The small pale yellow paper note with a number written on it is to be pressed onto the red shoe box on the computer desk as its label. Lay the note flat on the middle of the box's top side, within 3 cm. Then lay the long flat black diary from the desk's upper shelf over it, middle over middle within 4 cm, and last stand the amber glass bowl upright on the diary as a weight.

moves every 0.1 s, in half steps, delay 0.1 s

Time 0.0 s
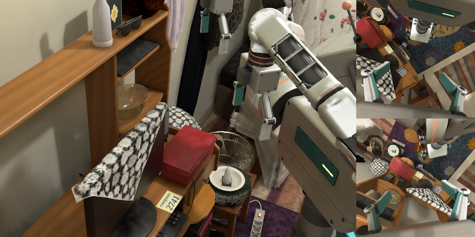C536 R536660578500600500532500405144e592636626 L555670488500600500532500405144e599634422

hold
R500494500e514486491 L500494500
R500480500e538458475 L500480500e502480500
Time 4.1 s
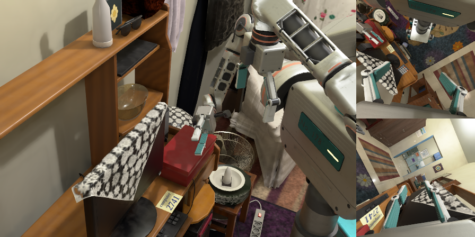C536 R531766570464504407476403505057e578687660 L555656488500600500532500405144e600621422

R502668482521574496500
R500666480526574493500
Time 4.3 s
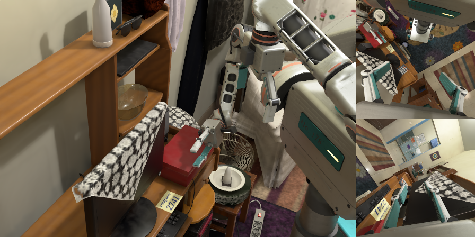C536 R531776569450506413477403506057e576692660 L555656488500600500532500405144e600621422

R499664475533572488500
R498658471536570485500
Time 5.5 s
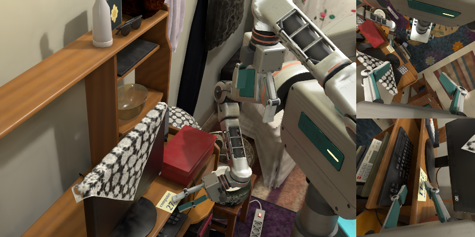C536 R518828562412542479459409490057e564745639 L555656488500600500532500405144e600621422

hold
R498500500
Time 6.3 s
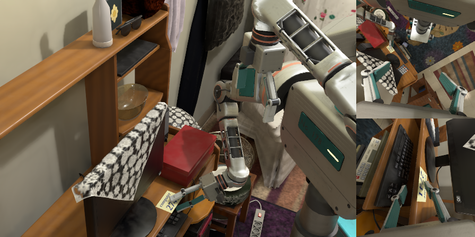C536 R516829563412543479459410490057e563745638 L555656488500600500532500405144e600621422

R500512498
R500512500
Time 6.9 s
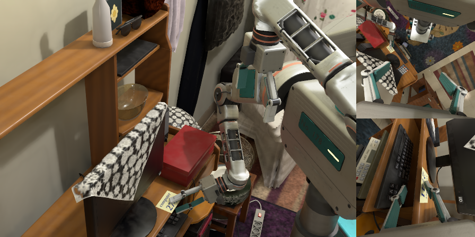C536 R516830562411541479460409490057e564746638 L556656488500600500532500405144e600621422

hold
hold
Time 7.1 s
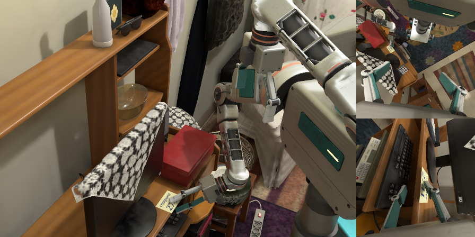C536 R516830562412541479460409490057e563746638 L555656488500600500532500405144e600621422

hold
R502502498
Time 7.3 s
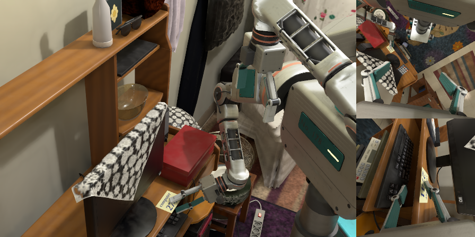C536 R516830562412542478460409490057e563746638 L555656488500600500532500405144e600621422

R507502497
R514502493
R520502490
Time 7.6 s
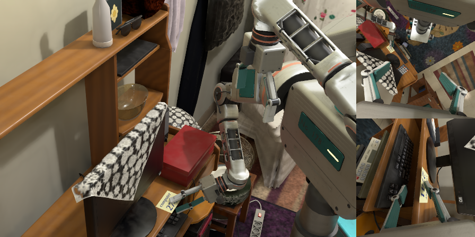C536 R517830562412542479460409490057e564747638 L555656488500600500532500405144e600621422

R525502489
R523500488
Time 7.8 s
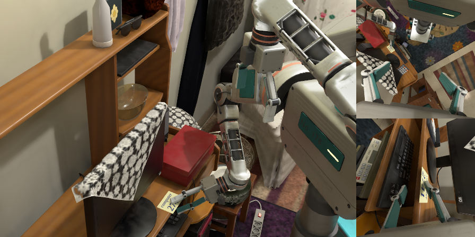C536 R518830561412541478460409490057e564747637 L555656488500600500532500405144e600621422

R518488489
R513474488500500498481
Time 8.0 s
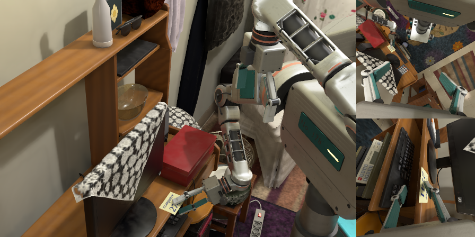C536 R520830560412542479460409490057e565748637 L555656488500600500532500405144e600621422

R509462485
R509460483500500500472
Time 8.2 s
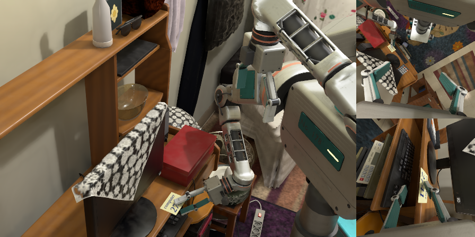C536 R521828559412542478459409490053e565747638 L555656488500600500532500405144e600621422

R507470487
R505484493500500500472
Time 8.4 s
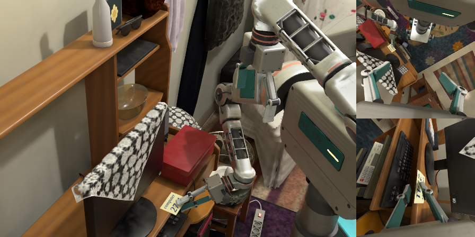C536 R522825558412542479459409490029e565747638 L555656488500600500532500405144e600621422

hold
hold
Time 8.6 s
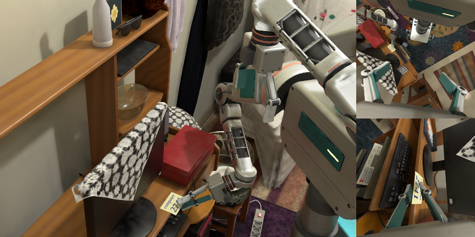C536 R522824557412542479459409490015e565747638 L555656488500600500532500405144e600621422

hold
hold
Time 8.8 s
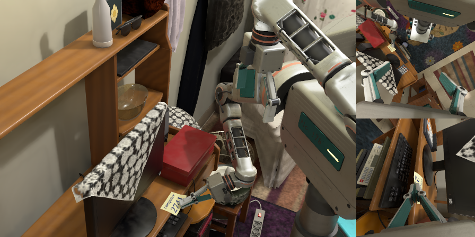C536 R523823557412542479459409490001e565747638 L555656488500600500532500405144e600621422

hold
R505484497
R507464497500500502500
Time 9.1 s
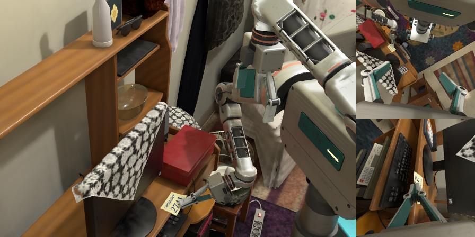C536 R523823557412542479459409490001e565746638 L555656488500600500532500405144e600621422

R507436505498500510500
R502414521497500518500
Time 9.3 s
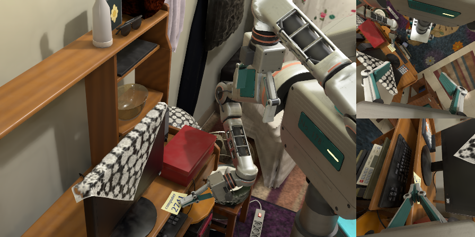C536 R524819557412541478460409490001e566745640 L555656488500600500532500405144e600621422

R496394542494500529500
R490384561493500535500
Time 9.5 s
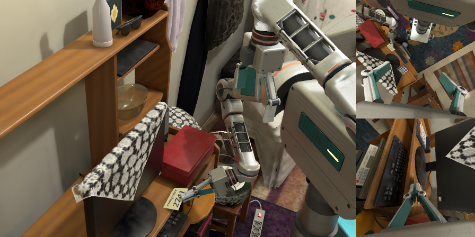C536 R524813559410537478464407491001e566743641 L555656488500600500532500405144e600621422

R496390585494500531500
R504404603
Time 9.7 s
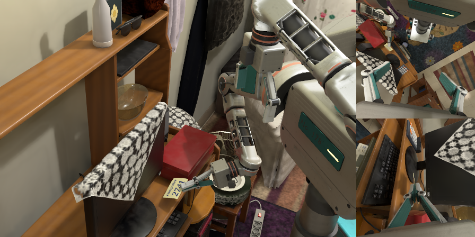C536 R523801566406526477474404493001e569735648 L555656488500600500532500405144e600621422

R517430620500500502500
R528454630503500486500
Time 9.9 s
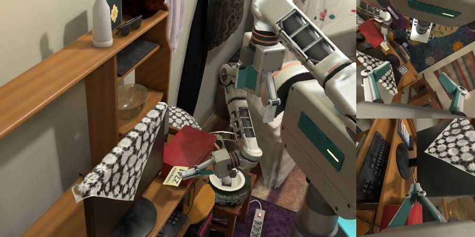C536 R524795575406524477477403494001e570725653 L555656488500600500532500405144e600621422

R535472635505500474500
R538482638508500469500
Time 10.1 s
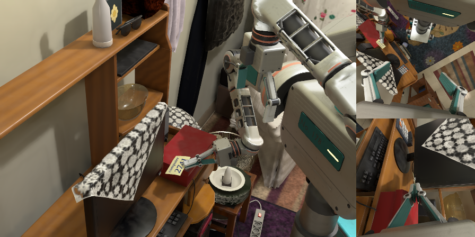C536 R525792583407528477473404493001e571718655 L555656488500600500532500405144e600621422

R542486641509500465500
R540488638509502465500e534332505
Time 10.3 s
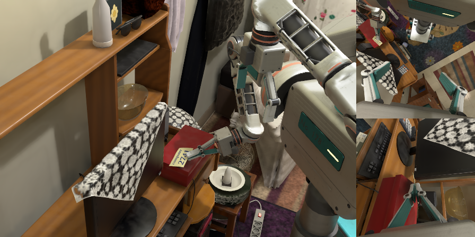C536 R529791597411540478462408490001e575696660 L555656488500600500532500405144e600621422

R535498623509502467500e529360496
R527508603507502473500
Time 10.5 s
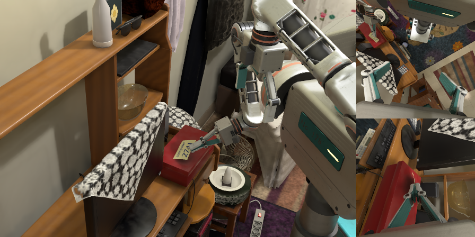C536 R532790608415549479453413488001e578683659 L555656488500600500532500405144e600621422

R514522566
R504530533502500490500
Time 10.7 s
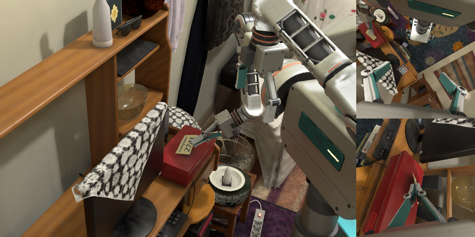C536 R534791615418554480448416487001e579678659 L555656488500600500532500405144e600621422

R498526512
hold
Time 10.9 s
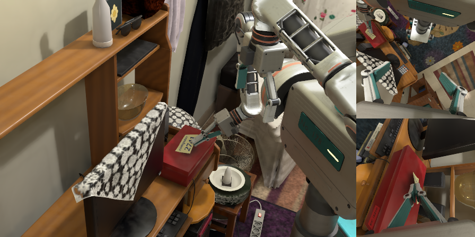C536 R534793616419555480447417487001e579678659 L555656488500600500532500405144e600621422

hold
hold
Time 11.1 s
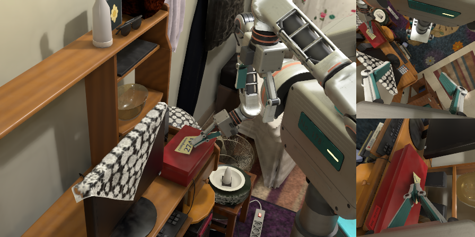C536 R534794617419556480446417486001e578679659 L555656488500600500532500405144e600621422

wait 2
R502504500
R502506500500500500517
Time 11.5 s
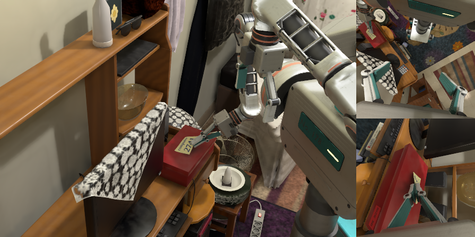C536 R534795617419556480446417487001e578679659 L555656488500600500532500405144e600621422

hold
hold
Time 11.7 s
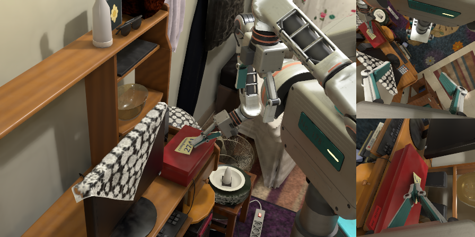C536 R534795617419556480446417487002e578680659 L555656488500600500532500405144e600621422

hold
R502500500
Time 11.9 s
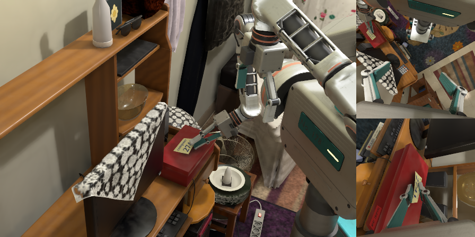C536 R534795617419556480446417486019e578680659 L555656488500600500532500405144e600621422

R507500504
R513500505
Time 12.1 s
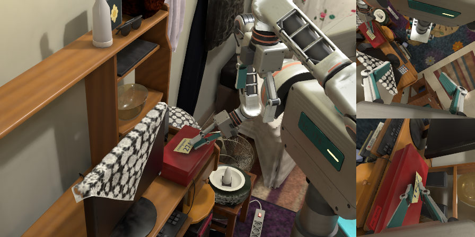C536 R534795617419556480446417486019e578680659 L555656488500600500532500405144e600621422

R523500507
R529500508
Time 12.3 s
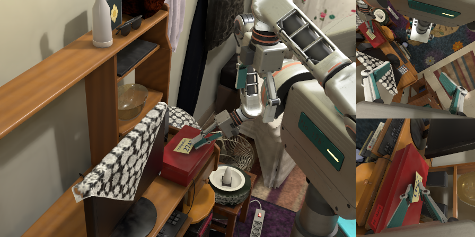C536 R535795617419556480446417486019e578680659 L555656488500600500532500405144e600621422

R535500507
R539500510
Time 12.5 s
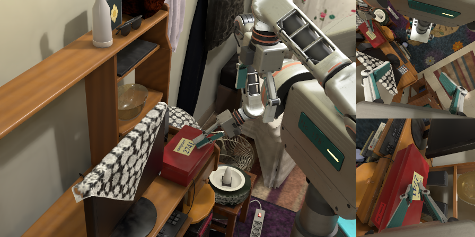C536 R539795618419556480446417486019e578680659 L555656488500600500532500405144e600621422

R539496510
R535488511
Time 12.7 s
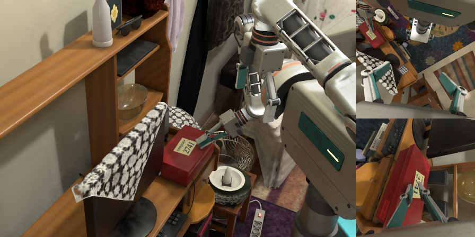C536 R542795619419556480446417487019e578681659 L555656488500600500532500405144e600621422

R521468518
R504444529
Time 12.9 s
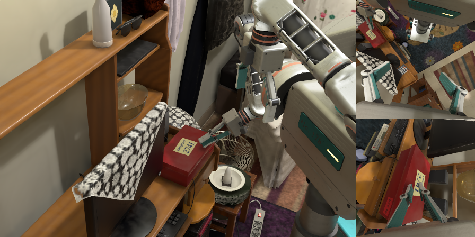C536 R544793620419556480446417487019e578679659 L555656488500600500532500405144e600621422

R486414542500502502500
R470392549499502504507
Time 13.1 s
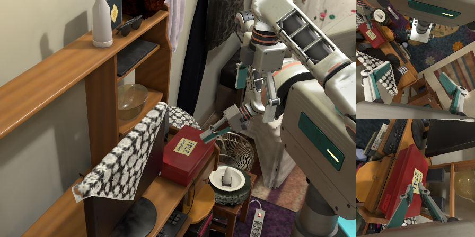C536 R544787623419556481446417487019e579671657 L555656488500600500532500405144e600621422

R448382547498502510500
R427382539497502514514e521388453
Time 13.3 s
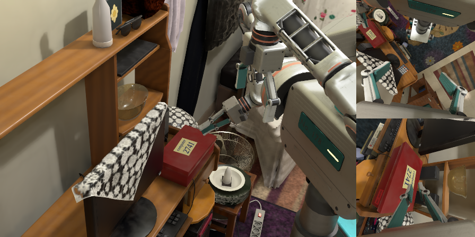C536 R540778627418554481447416487026e580660654 L555656488500600500532500405144e600621422

R414386532497504518500
R407388529496504520506
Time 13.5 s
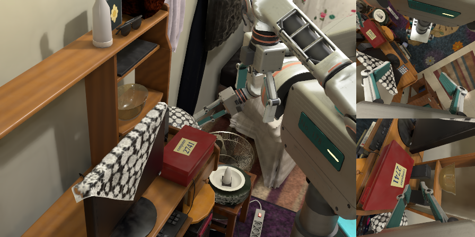C536 R533768630416551481451414488033e582652650 L555656488500600500532500405144e600621422

R405388526496504522500
R403388526495504524506
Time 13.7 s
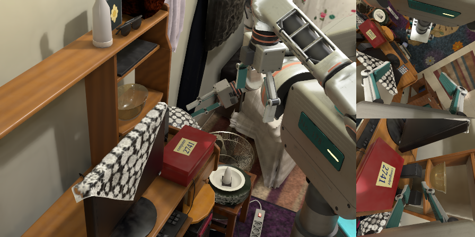C536 R526759632413546482455411490039e583645646 L555656488500600500532500405144e600621422

R403388526495504524500
R403388528495504524506
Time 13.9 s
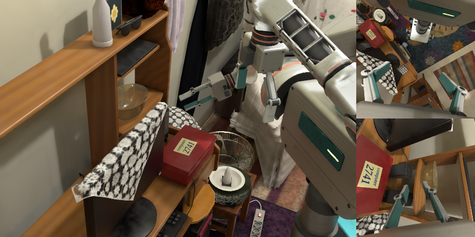C536 R520752634411541482460409491045e584642644 L555656488500600500532500405144e600621422

R403388528496504522500
R403388526496504522507
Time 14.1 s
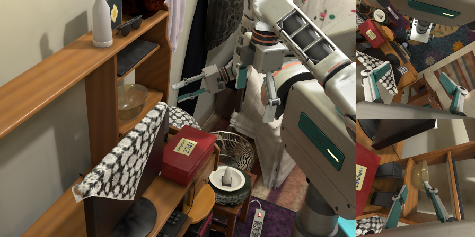C536 R512743636408536482465407493051e585638641 L555656488500600500532500405144e600621422

R403388526496506522500
R406390524496506522503
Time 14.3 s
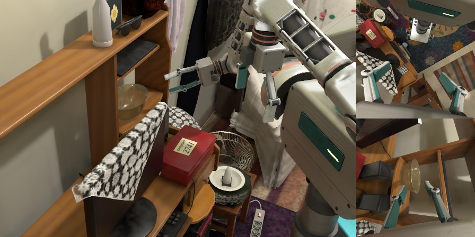C536 R504734638406530483470405495058e585634638 L555656488500600500532500405144e600621422

R405404526496504520500
R405420526497504518500
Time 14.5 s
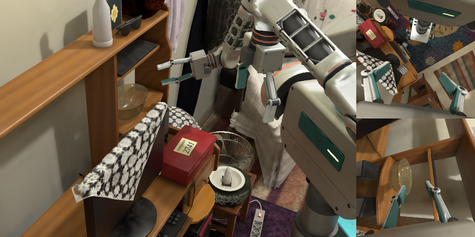C536 R494723641404523484477403496061e585631634 L555656488500600500532500405144e600621422

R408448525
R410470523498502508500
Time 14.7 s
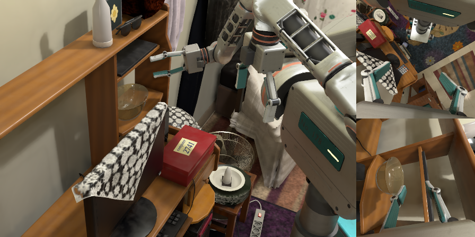C536 R488719642403520484480402497061e585630634 L555656488500600500532500405144e600621422

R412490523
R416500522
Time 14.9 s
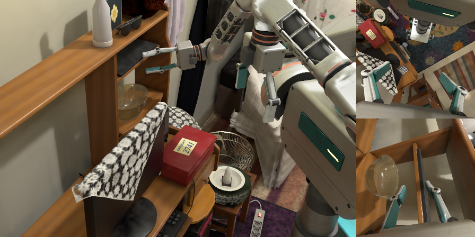C536 R480717644403518485482402498061e582631634 L555656488500600500532500405144e600621422

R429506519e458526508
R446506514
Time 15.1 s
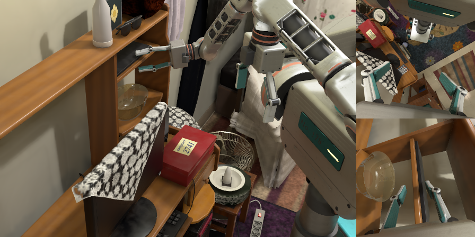C536 R472717646403517485483402498061e577635635 L555656488500600500532500405144e600621422

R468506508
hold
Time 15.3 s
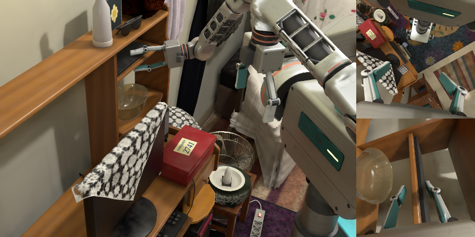C536 R468717647403517485483402498061e575636636 L555656488500600500532500405144e600621422

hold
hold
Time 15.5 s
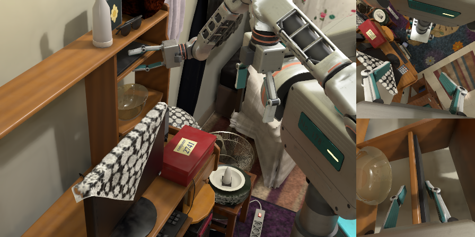C536 R468717647403517485483402498061e574636636 L555656488500600500532500405144e600621422

R500500500
hold
R493500495
R480500486502500500500
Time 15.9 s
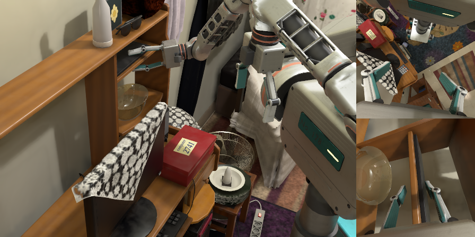C536 R468717647403517485483402498061e574636636 L555656488500600500532500405144e600621422

R472500478
R467500473
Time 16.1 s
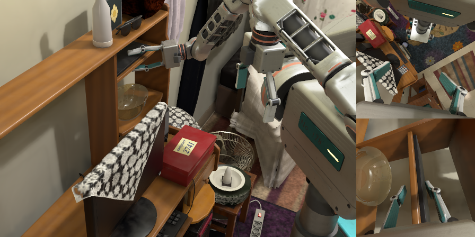C536 R466717646403517485483401497061e573637635 L555656488500600500532500405144e600621422

R472498478
hold
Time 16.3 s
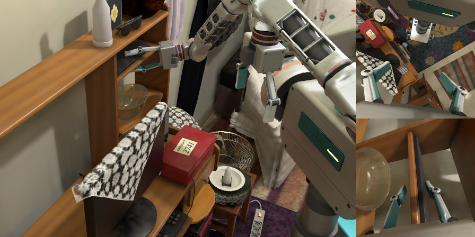C536 R463717644403517485483402497061e572637635 L555656488500600500532500405144e600621422

hold
R498500498
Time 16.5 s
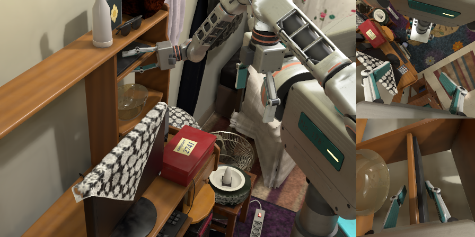C536 R462717643403517485483402497061e572637635 L555656488500600500532500405144e600621422

hold
hold
R500502500
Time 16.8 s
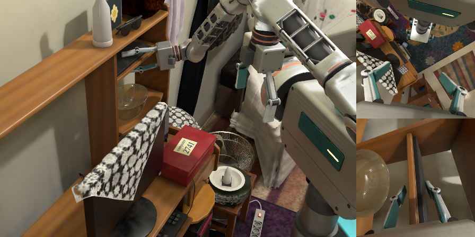C536 R462717642403517485483402497061e572637635 L555656488500600500532500405144e600621422

R500506500
R500508500
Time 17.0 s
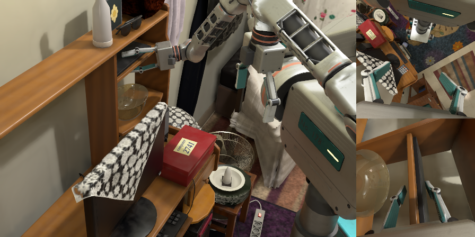C536 R462717642403517485483402497061e572637635 L555656488500600500532500405144e600621422

R500510500
R500512500
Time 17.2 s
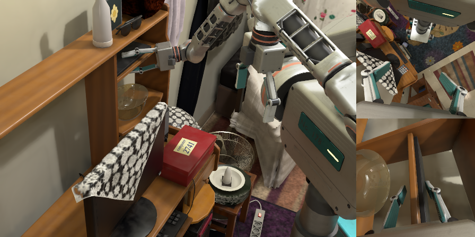C536 R462718642403517485483402497061e571638635 L555656488500600500532500405144e600621422

R500512500
R500500500
